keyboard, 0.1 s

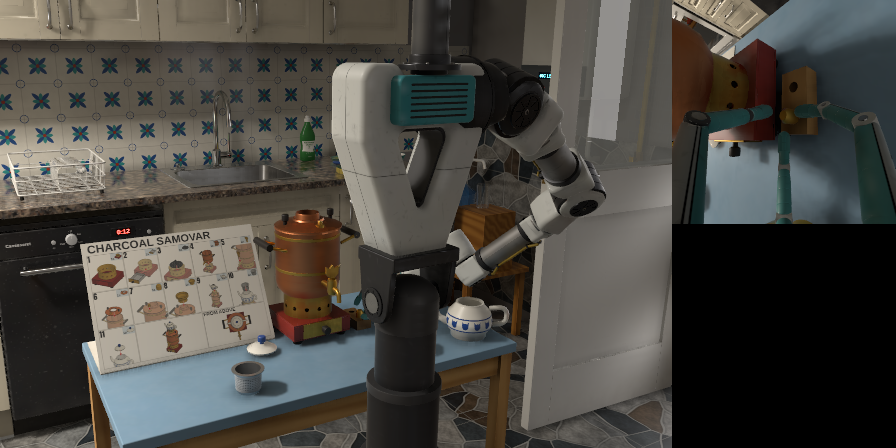R 76 648 1628, -76 63 16, 61 78 -14, 31, tips 0 -22 199, 19 11 199, -19 11 199. Base. Camera 698, 0 25 97, 100 -1 0

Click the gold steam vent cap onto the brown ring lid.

> a1 f1
